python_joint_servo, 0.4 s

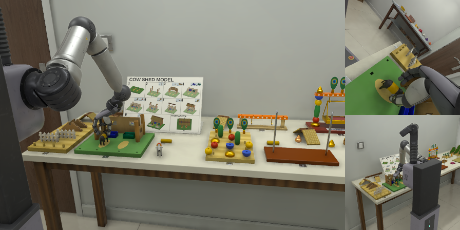R joints 129 -8 -13 109 -107 56 27, 419 -105 848, -2 1 -100, 3 100 1, 35, tips 13 15 105, 20 63 105, 6 63 106, -8 34 55. Torso joints 750. Base. Camera -631 -636 1296, 93 20 -32, 20 -98 -3
arm.servo_j([2.256, -0.136, -0.236, 1.910, -1.866, 0.982, 0.471])
arm.gripper.move(0.035)
arm.move_thumb(0.013, 0.015, 0.105)
arm.move_index(0.020, 0.063, 0.105)
arm.move_middle(0.006, 0.063, 0.106)
arm.move_ring(-0.008, 0.034, 0.055)
torso.move(0.750)
base.move(0.000, 0.000, 0.000)

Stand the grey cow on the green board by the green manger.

arm.servo_j([2.467, -0.186, -0.262, 1.964, -1.970, 1.089, 0.624])
arm.move_middle(0.006, 0.063, 0.105)
